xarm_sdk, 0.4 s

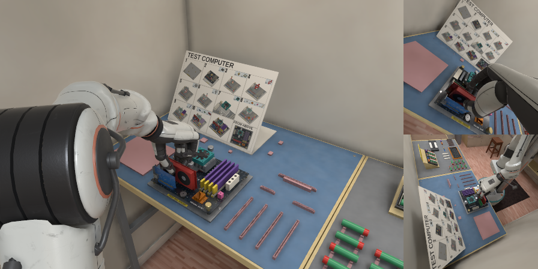R 484 509 94, 4 -2 -100, 97 24 3, 14, tips 21 47 176, 34 83 178, 6 83 178, -15 61 80, -31 60 72. Base. Camera 136 -99 667, 49 67 -56, 79 -61 -4
arm.set_servo_cartesian([483.8, 509.3, 94.1, 178.1, 1.5, 104.1])
arm.set_gripper_position(90)
arm.move_thumb(21.2, 47.4, 176.2)
arm.move_index(33.9, 83.2, 178.0)
arm.move_middle(6.1, 83.1, 178.1)
arm.move_ring(-14.7, 61.1, 79.6)
arm.move_little(-31.3, 59.5, 72.3)
base.move(0.0, 0.0, 0.0)

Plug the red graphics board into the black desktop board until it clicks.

arm.set_servo_cartesian([483.8, 509.3, 126.1, 178.1, 1.5, 104.0])
arm.set_gripper_position(153)
arm.move_thumb(21.1, 43.0, 176.2)
arm.move_index(34.1, 88.7, 178.0)
arm.move_middle(7.7, 89.2, 178.0)
arm.move_ring(-14.7, 61.1, 84.6)
arm.move_little(-31.3, 59.5, 76.3)
base.move(0.0, 0.1, 0.0)
